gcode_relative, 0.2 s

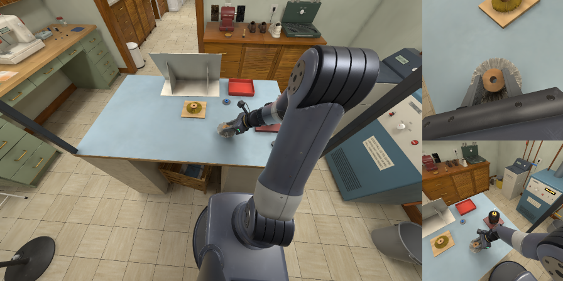R 492 106 915, 28 65 -71, 92 -40 -1, 38. Base. Head 4 56. Camera 12 159 1492, 56 4 -83, 7 -100 0

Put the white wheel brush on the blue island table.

G91 G1 X-1.6 Y3.3 Z-26.2 A-0.3 B0.0 C0.8 S27.8
